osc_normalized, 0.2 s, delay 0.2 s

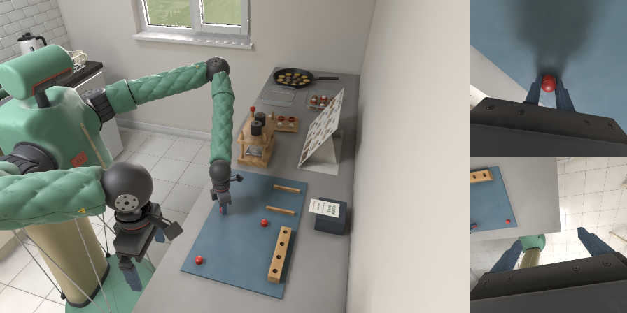R 653 -489 1311, 0 0 -100, 0 -100 0, 110. L 656 78 887, 0 0 -100, 50 -87 0, 27. Base. Camera 935 -865 1900, -18 78 -60, 98 21 -3

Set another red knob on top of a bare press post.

[0.000, -0.003, -0.001, 0.000, 0.000, 0.000, -1.00, 0.039, 0.166, 0.183, 0.000, 0.000, 0.000, 0.70, 0.000, 0.000, 0.000]
